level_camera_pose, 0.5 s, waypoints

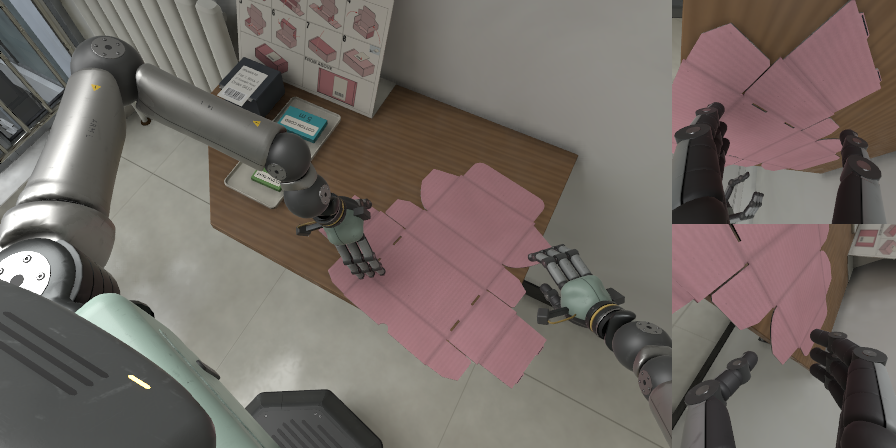R 361 855 331, -23 61 76, -18 -79 59, 61, tips 0 -40 145, 23 38 147, 0 38 147, -23 38 147. L 17 851 416, 43 90 9, -1 -10 100, 126, tips 0 76 145, 23 -74 147, 0 -74 147, -23 -74 147. Base. Camera 913, -5 88 47, 100 6 0
R590714333477561576482421559061t500500500i500500500m500500500r500500500 L504713354543590509499490600126t500500500i500500500m500500500r500500500 B500500500

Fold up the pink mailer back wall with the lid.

R597715342477560577483420557060i500500501m500500501r500500501 L511717343561573532451503587126r500499500
